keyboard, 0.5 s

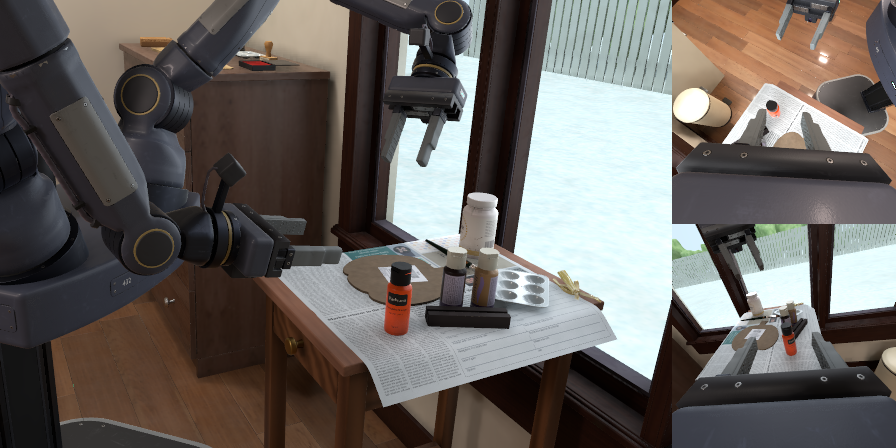R -14 310 782, 80 20 56, 55 10 -83, 75. L 113 235 947, -30 78 -55, -83 8 56, 47. Camera 484, 2 34 94, 100 -5 0

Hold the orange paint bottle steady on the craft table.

R> d50 f73 w36 k5 l1 L> d6 f53 s64 i12 e11 l5
